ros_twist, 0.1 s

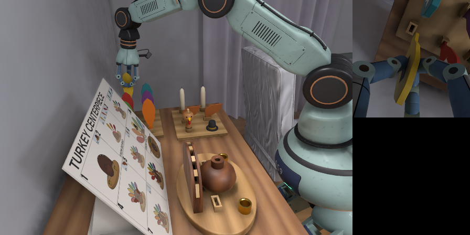R 543 -373 161, 17 -4 -98, 5 100 -4, 3, tips 0 -13 146, 6 5 144, -6 5 144. Base. Camera 427 559 481, -7 -88 -47, -99 11 -6

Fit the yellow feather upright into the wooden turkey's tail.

twist: {linear: {x: -0.062, y: 0.134, z: 0.177}, angular: {x: -0.08, y: 0.01, z: -0.67}}
gripper: {position: 0.000}
thumb: {thumb_x: 0.000, thumb_y: 0.000, thumb_z: 0.000}
index: {index_x: 0.000, index_y: 0.000, index_z: 0.000}
middle: {middle_x: 0.000, middle_y: 0.000, middle_z: 0.000}
cmd_vel: {linear: {x: 0.000, y: 0.000}, angular: {z: 0.00}}
